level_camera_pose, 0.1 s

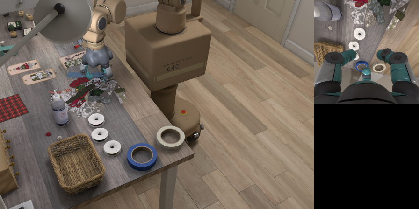R -192 727 954, 1 100 0, 96 -1 28, 52, tips 0 -37 120, 31 18 120, -31 18 120. Camera 965, 2 68 74, 100 -3 0
R452682488501600500596499528052t500500500i500500500m500500500

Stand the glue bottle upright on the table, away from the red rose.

R438682486500600500597500525052
